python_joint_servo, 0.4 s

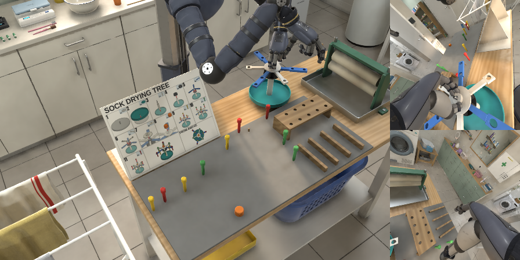R joints 46 37 -23 116 39 -105 34, 546 -240 1234, 0 0 -100, 100 1 0, 96, tips 15 -12 123, 24 105 124, 6 106 125, -10 40 69, -21 39 62. L joints 35 17 -56 108 50 -75 -13, 405 -62 1046, -1 -1 -100, -20 98 -1, 20, tips 14 -29 124, 23 -64 125, 6 -64 125, -10 -43 56, -22 -42 51. Torso joints 895. Base. Camera 685 -1386 1984, -32 63 -71, 91 41 -5
right.servo_j([0.797, 0.643, -0.400, 2.021, 0.683, -1.833, 0.596])
right.gripper.move(0.096)
right.move_thumb(0.015, -0.012, 0.123)
right.move_index(0.024, 0.105, 0.124)
right.move_middle(0.006, 0.106, 0.125)
right.move_ring(-0.010, 0.040, 0.069)
right.move_little(-0.021, 0.039, 0.062)
left.servo_j([0.617, 0.298, -0.975, 1.894, 0.876, -1.312, -0.224])
left.gripper.move(0.020)
left.move_thumb(0.014, -0.029, 0.124)
left.move_index(0.023, -0.064, 0.125)
left.move_middle(0.006, -0.064, 0.125)
left.move_ring(-0.010, -0.043, 0.056)
left.move_little(-0.022, -0.042, 0.051)
torso.move(0.895)
base.move(0.000, 0.000, 0.000)

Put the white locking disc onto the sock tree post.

right.servo_j([0.689, 0.716, -0.341, 2.035, 0.662, -1.773, 0.614])
right.gripper.move(0.076)
right.move_thumb(0.015, 0.002, 0.124)
right.move_index(0.024, 0.088, 0.126)
right.move_middle(0.006, 0.092, 0.125)
right.move_ring(-0.010, 0.040, 0.066)
right.move_little(-0.021, 0.039, 0.059)
left.servo_j([0.619, 0.296, -0.975, 1.895, 0.875, -1.315, -0.222])
left.gripper.move(0.021)
left.move_thumb(0.014, -0.027, 0.124)
left.move_index(0.023, -0.065, 0.125)
left.move_middle(0.006, -0.065, 0.125)
left.move_little(-0.021, -0.042, 0.051)
